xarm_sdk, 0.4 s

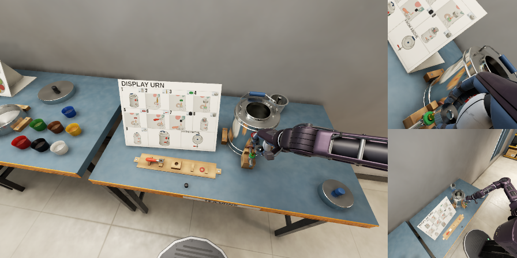R 480 -171 158, 0 0 -100, 91 41 0, 25, tips 13 18 104, 20 56 105, 6 56 105, -8 35 47, -18 35 43. Base. Camera 125 9 671, 62 10 -78, 15 -99 0
arm.set_servo_cartesian([479.8, -170.8, 158.0, 179.9, 0.3, 114.2])
arm.set_gripper_position(265)
arm.move_thumb(13.1, 18.2, 104.3)
arm.move_index(20.0, 55.9, 105.1)
arm.move_middle(5.6, 56.1, 105.2)
arm.move_ring(-8.4, 35.2, 47.3)
arm.move_little(-18.1, 35.0, 42.6)
base.move(0.0, 0.0, 0.0)

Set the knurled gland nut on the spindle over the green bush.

arm.set_servo_cartesian([491.7, -161.0, 141.5, 180.0, 0.3, 115.2])
arm.set_gripper_position(110)
arm.move_thumb(14.0, 33.4, 100.5)
arm.move_index(18.9, 48.9, 103.1)
arm.move_middle(4.6, 47.1, 101.2)
arm.move_ring(-8.4, 36.2, 46.3)
arm.move_little(-17.7, 34.7, 42.8)
base.move(0.1, -0.1, 0.0)
